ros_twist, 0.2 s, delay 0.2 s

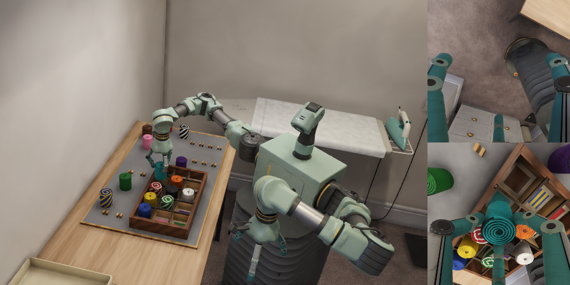R 250 -532 946, 0 0 -100, -69 73 0, 49, tips 0 -32 147, 28 16 147, -28 16 146. L 422 163 1126, 0 0 -100, 0 -100 0, 142, tips 0 82 147, 71 -41 147, -71 -41 147. Base. Camera 1119 604 2014, -61 -58 -54, -73 67 10

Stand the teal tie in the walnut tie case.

right_twist: {linear: {x: -0.007, y: 0.001, z: -0.046}, angular: {x: 0.02, y: -0.04, z: 0.00}}
right_gripper: {position: 0.034}
right_thumb: {thumb_x: 0.000, thumb_y: 0.000, thumb_z: 0.000}
right_index: {index_x: 0.000, index_y: 0.000, index_z: 0.000}
right_middle: {middle_x: 0.000, middle_y: 0.000, middle_z: 0.000}
left_twist: {linear: {x: 0.000, y: 0.000, z: 0.000}, angular: {x: 0.00, y: 0.00, z: 0.00}}
left_gripper: {position: 0.142}
left_thumb: {thumb_x: 0.000, thumb_y: 0.000, thumb_z: 0.000}
left_index: {index_x: 0.000, index_y: 0.000, index_z: 0.000}
left_middle: {middle_x: 0.000, middle_y: 0.000, middle_z: 0.000}
cmd_vel: {linear: {x: 0.000, y: 0.000}, angular: {z: 0.00}}
